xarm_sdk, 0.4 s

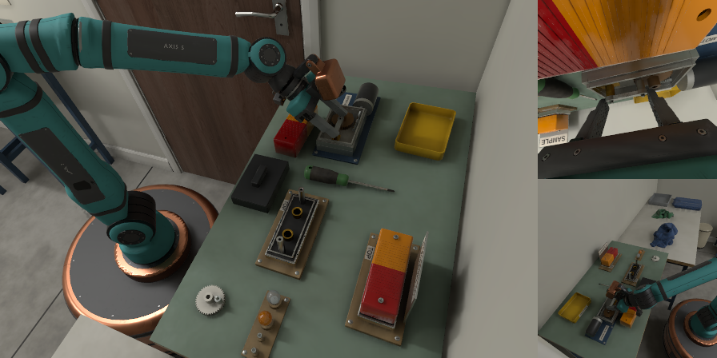R 684 126 67, 73 -18 -66, 24 97 0, 62. Camera 702 -528 693, -20 60 -78, 98 14 -14
arm.set_servo_cartesian([683.8, 126.3, 67.5, -179.9, 48.8, 166.0])
arm.set_gripper_position(478)

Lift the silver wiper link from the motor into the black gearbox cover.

arm.set_servo_cartesian([659.9, 109.5, 92.1, -179.7, 48.8, 165.8])
arm.set_gripper_position(402)
